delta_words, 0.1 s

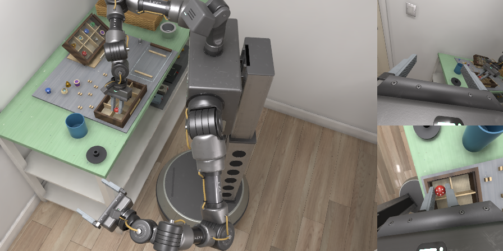R -261 1314 973, -14 93 -33, -92 0 39, 25. L -258 1116 473, -83 7 55, 54 -7 84, 110. Base. Camera 1401, 4 83 56, 100 -4 0

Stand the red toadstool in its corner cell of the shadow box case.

R down 3 tipaway 0 close 4 L right 0 B500500500
